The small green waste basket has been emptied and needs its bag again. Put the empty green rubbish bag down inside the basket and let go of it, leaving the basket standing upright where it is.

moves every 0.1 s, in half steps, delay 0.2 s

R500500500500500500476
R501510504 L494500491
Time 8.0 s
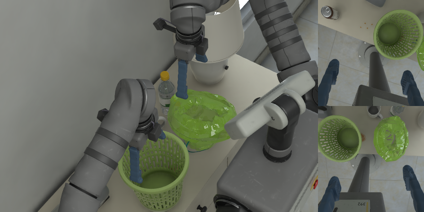C554 R493776473500600500543500590124e543743532 L463784415500600500543500591124e426749346

R504526507498500500500 L485500477
R507550515495500503500 L469500456
R511572522493502504500 L455500438
R513594532491502504500 L448500426
R515612538489502505500 L445500420
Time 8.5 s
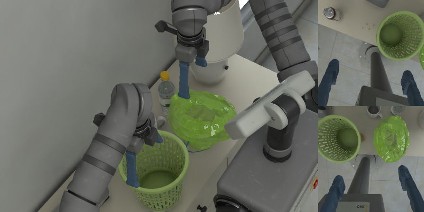C554 R494780474499600499543502590101e543746534 L460784411500600500543500591124e427750343

R517626539487502505500 L448500426
R518634543487502505500 L457500438
R520634543487502507500 L469500456
R520634543487502507500 Le516500472
R519624539487504507500
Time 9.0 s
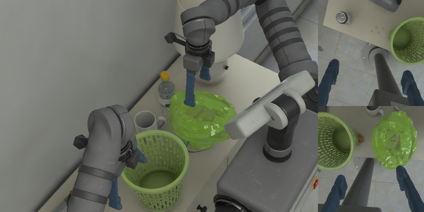C554 R497804482495599491544510589100e550765546 L450784397501600501543499591124e431755325

R516614535489502505500
R513594530491502504500
R510574524
R508548517497502503500
R504526509
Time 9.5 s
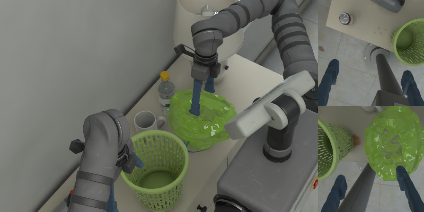C554 R500827489491598483545519587100e565784553 L448784395500600500542500591124e433755321

hold
R500502500500500500500
hold
hold
R494516499
R484534500
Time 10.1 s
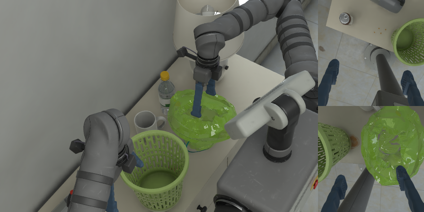C554 R501831491490598482545521587100e570788554 L448784395500600500542500591124e433755321

R471558500
R461576501
R459594499
R460606495
R469610491
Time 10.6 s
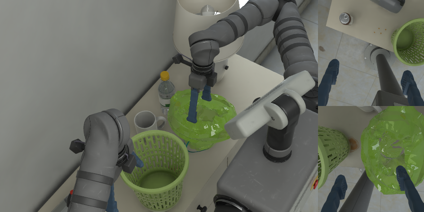C554 R496840491491598481545521587100e567791554 L448784395500600500542500591124e433755321

R478606486e480560494
R486594485e487556495
R492582483500500502460
R495570487500500502460
R495556489500500500460
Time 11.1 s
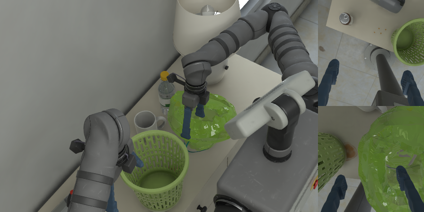C554 R491861489491598481545521587100e562802553 L448784395500600500542500591124e433755321

R496538493500500500460
R497520497500500500460
R500506498500500500460
R500500500500500500460
R500500500500500500460
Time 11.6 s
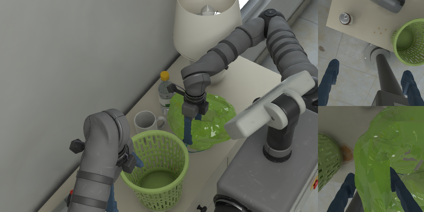C554 R490870487491598481545521587058e560808552 L448784395500600500542500591124e433755321

R500500500500500500490
R500500500500500500495
hold
hold
R500500500500500500489
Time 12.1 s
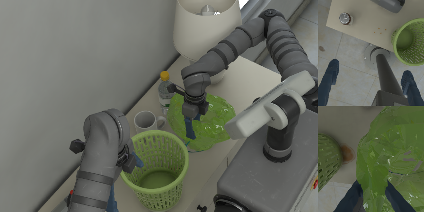C554 R490870487491598481545521587013e560808552 L448784395500600500542500591124e433755321

hold
hold
hold
hold
hold
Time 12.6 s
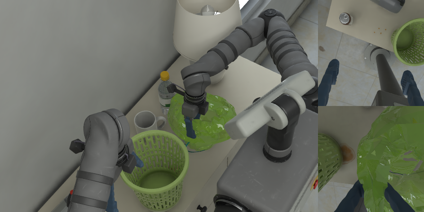C554 R490870487491598481545521587002e560808552 L448784395500600500542500591124e433755321

R500482500
R498462498502500500500
R497432497
R496410493504500499500
R494386493505500497500
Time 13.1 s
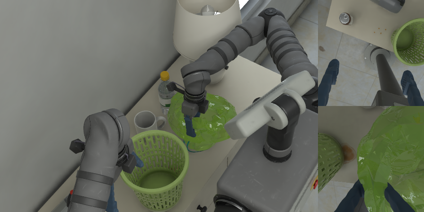C554 R490867487491598482545520587002e560807552 L448784395500600500542500591124e433755321

R494368491505500497500
R494358491505500497500
R494352491505500497500
R494352491505500497500
R494352491505500495500
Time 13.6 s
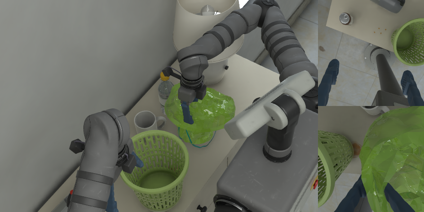C554 R489843485492599485545517588002e554795552 L448784395500600500542500591124e433755321

R493352489505500497500e462408476
R493356487505500497500
R487364480507500496500
R481378471
R470396460507500496500
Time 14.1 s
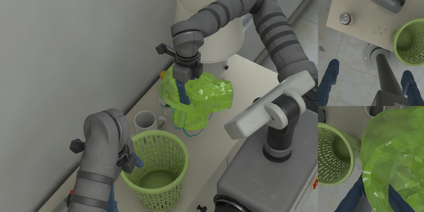C554 R487814483494599489546513588002e547776549 L448784395500600500542500591124e433755321

R462414451505500497500
R454434441505500497500
R445452430505500497500
R437470420506500499500
R430484409506500499500
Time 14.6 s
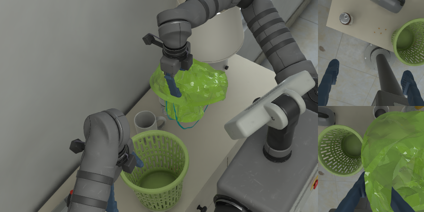C554 R481795475497600493546508589002e537759539 L448784395500600500542500591124e433755321

R423496403506500499500e402478411
R420504399506500499500e403484405
R423508403506500499500e411490405
R430510409
R444508425504500501500
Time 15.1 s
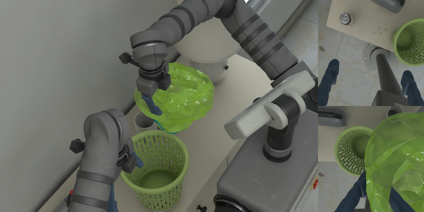C554 R466792456499600498546502589002e518752522 L448784395500600500542500591124e433755321

R456506442
R474504465
R486502483
hold
hold
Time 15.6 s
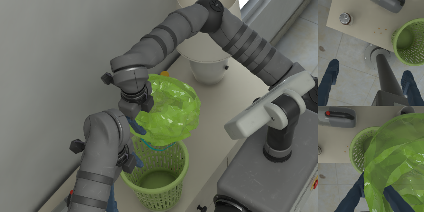C554 R457793444500600500546500589002e507750507 L448784395500600500542500591124e433755321

hold
hold
hold
hold
hold
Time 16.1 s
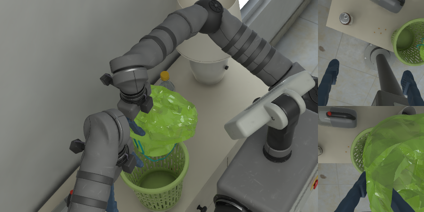C554 R456793443499600500546500589002e506750507 L448784395500600500542500591124e433755321

hold
hold
hold
hold
hold
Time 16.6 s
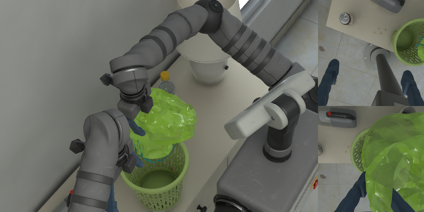C554 R456793443499600500546500589002e506750507 L448784395500600500542500591124e433755321

hold
hold
hold
hold
hold
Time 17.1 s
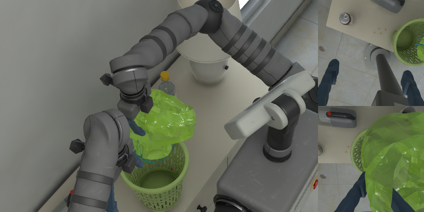C554 R456793443499600500546500589002e506750507 L448784395500600500542500591124e433755321

hold
hold
hold
hold
hold
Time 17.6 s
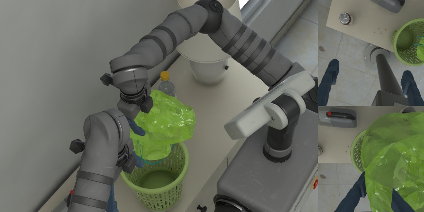C554 R456793443499600500546500589002e506750507 L448784395500600500542500591124e433755321

hold
hold
hold
hold
hold
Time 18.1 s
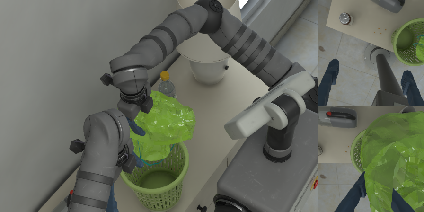C554 R456793443499600500546500589002e506750507 L448784395500600500542500591124e433755321

R500518500
R500538500
R500566500
R500586500
R500604500e477574524
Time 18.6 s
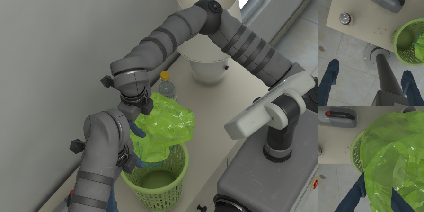C554 R456797443499600500546500589002e506751507 L448784395500600500542500591124e433755321

R500614500
R500620500
R500620500
R500622500
R502622500e487584515
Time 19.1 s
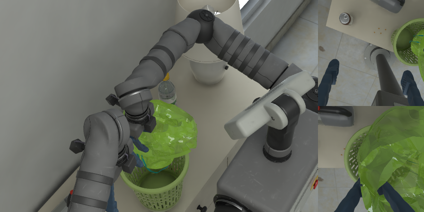C554 R456818443499600500546500589002e502765512 L448784395500600500542500591124e433755321

R500622500e489586513
R500622502e490586510
R499618504e494580510
R498612509
R493606516
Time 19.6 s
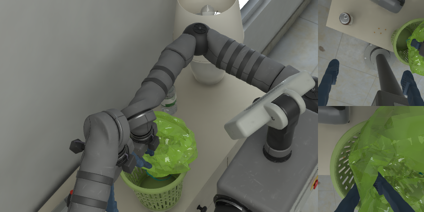C554 R456842443500600500546500589002e499781515 L448784395500600500542500591124e433755321

R492602520
R491596523
R493590522
R495582522500500500500e510554510
R496576519e510552508
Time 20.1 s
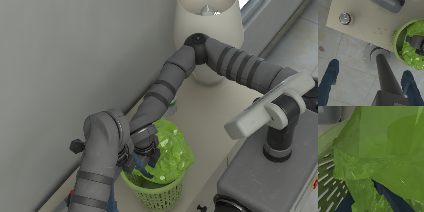C554 R455863447500600500546500589002e499794517 L448784395500600500542500591124e433755321

R498566517
R497556513500500500540
R498536511500500500540
R499520504500500500540
R500506502500500500540
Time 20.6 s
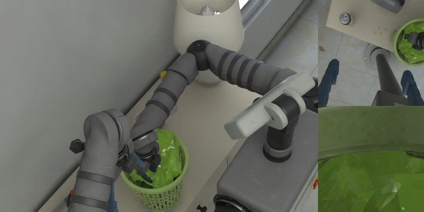C554 R454877450500600500546500589002e501804518 L448784395500600500542500591124e433755321

R500502500500500500540
R500500500500500500518
hold
hold
hold
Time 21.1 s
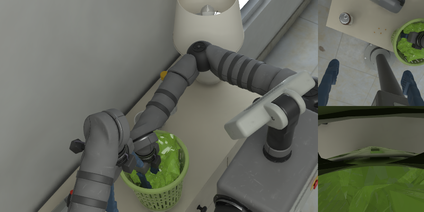C554 R454879451500600500546500589051e501805519 L448784395500600500542500591124e433755321

hold
hold
hold
hold
R500484500
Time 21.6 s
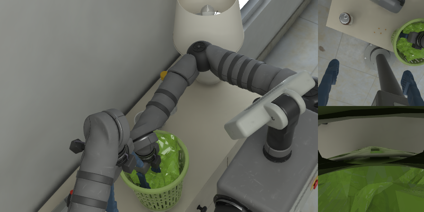C554 R454878451500600500546500589056e501805519 L448784395500600500542500591124e433755321

R500466500
R500442500
R500422500
R500404500e499444504
R500392500500500500500
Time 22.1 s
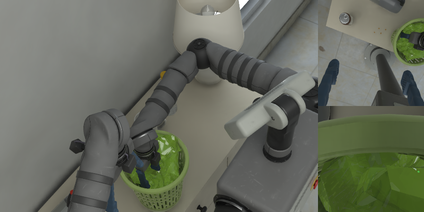C554 R454873451500600500546500589056e501802519 L448784395500600500542500591124e433755321

R502384500
R502382500
R502380500
R502382500500500500540e505426493
R503382497500500500540e506428490
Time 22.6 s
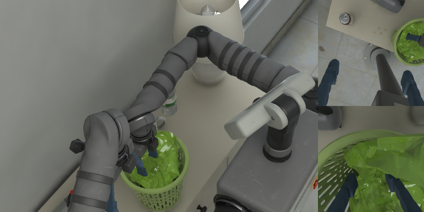C554 R454851451499600500546500589056e502789520 L448784395500600500542500591124e433755321

R509382494500500500540e508428490
R522384489500500498540e509426488
R533386484500500498540e513426487
R539396481500500498540e513434487
R537408481500500500524e513442487
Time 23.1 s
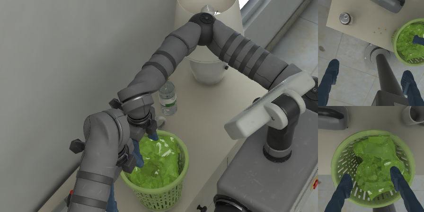C554 R456827450499600500546501589091e503774518 L448784395500600500542500591124e433755321

R531428483
R524444486
R517466492
hold
hold
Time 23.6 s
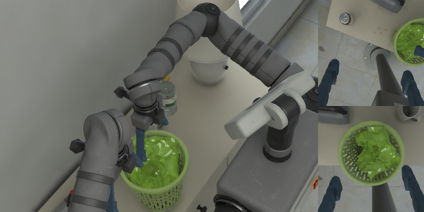C554 R462811446499600500546501589120e506763516 L448784395500600500542500591124e433755321

hold
hold
hold
hold
hold
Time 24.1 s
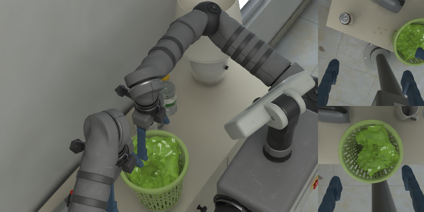C554 R463810446499600500546501589120e506761516 L448784395500600500542500591124e433755321

hold
hold
hold
hold
hold
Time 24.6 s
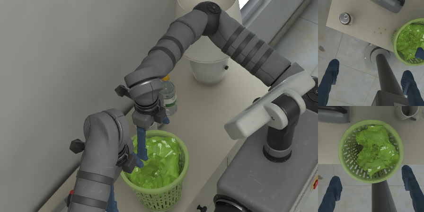C554 R463810446499600500546501589120e506761516 L448784395500600500542500591124e433755321

done
